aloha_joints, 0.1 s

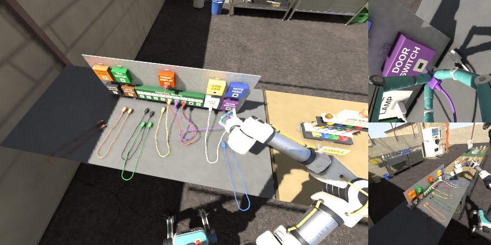R joints 149 64 -107 115 -119 79 72, 745 -339 89, 73 -27 -62, -58 22 -78, 9, tips 0 -5 197, 13 6 199, -12 6 199. Torso joints 84. Base. Camera 403 -20 749, 45 -8 -89, -18 -98 0
[2.604, 1.120, -1.875, 2.006, -2.085, 1.382, 1.257, 0.05, 0.000, -0.005, 0.197, 0.013, 0.006, 0.199, -0.012, 0.006, 0.199, 0.084, 0.000, 0.000, 0.000]

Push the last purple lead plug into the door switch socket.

[2.587, 1.111, -1.882, 1.980, -2.096, 1.360, 1.251, 0.05, 0.000, 0.004, 0.194, -0.013, -0.002, 0.188, 0.015, -0.002, 0.188, 0.086, 0.000, 0.000, 0.000]
